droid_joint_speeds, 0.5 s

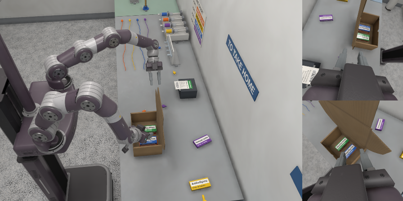R joints 9 30 24 109 -77 -38 23, 497 -119 1068, 44 54 -71, 78 -63 0, 45. L joints 20 71 -6 60 -138 -76 54, 585 227 1075, 2 -69 -73, -100 -4 0, 36. Torso joints 853. Base. Camera 440 -893 2186, 7 66 -75, 99 -10 0

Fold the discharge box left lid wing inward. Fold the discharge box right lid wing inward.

[0.39, 0.43, -0.54, -0.61, -1.43, -0.53, 0.66, 0.62, 0.00, 0.04, -0.01, -0.05, 0.00, -0.03, 0.01, 0.62, 0.000, 0.000, 0.000, 0.000]
